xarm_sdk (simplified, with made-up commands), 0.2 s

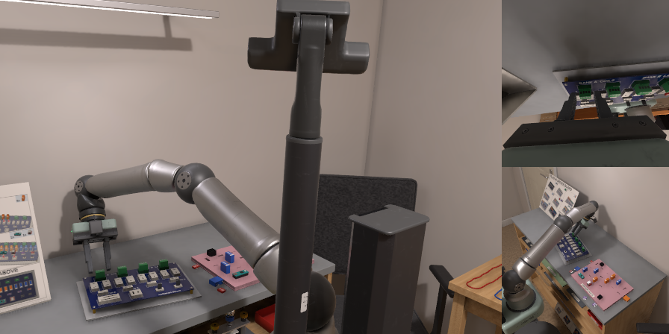R 565 224 52, -63 14 -76, -21 -98 0, 34. Base. Camera -530 622 625, 75 -61 -25, -62 -78 4
arm.set_servo_cartesian([565.0, 224.5, 52.3, -179.9, 40.1, -12.3])
arm.set_gripper_position(261)
base.move(0.0, 0.0, 0.0)

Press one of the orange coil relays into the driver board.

arm.set_servo_cartesian([564.0, 222.5, 67.3, -180.0, 40.2, -12.3])
base.move(0.0, -0.2, 0.0)
